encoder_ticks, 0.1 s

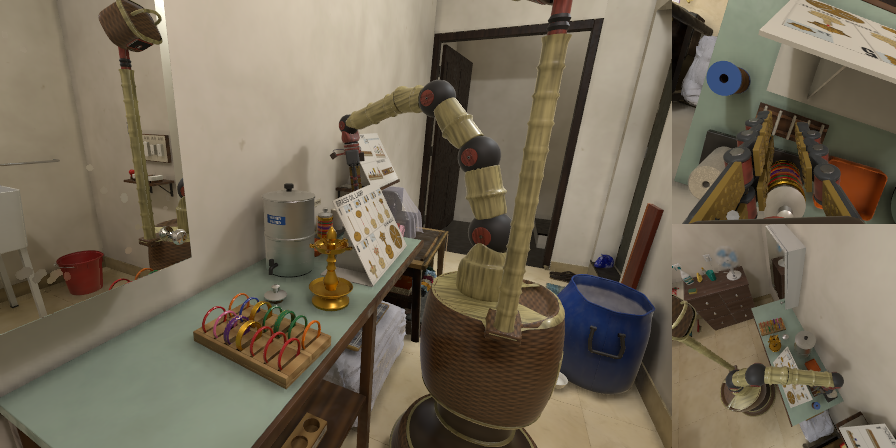R joints 24 18 16 73 -5 80 135, 572 -270 219, -16 -3 -99, -37 93 3, 22. Torso joints 34. Base. Camera 32 1035 501, 42 -86 -29, -90 -44 2
2324,2255,2230,2878,1989,2962,3588,22,34,0,0,2048

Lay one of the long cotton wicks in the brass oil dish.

2324,2311,2243,2856,1967,2953,3683,22,34,0,0,2048
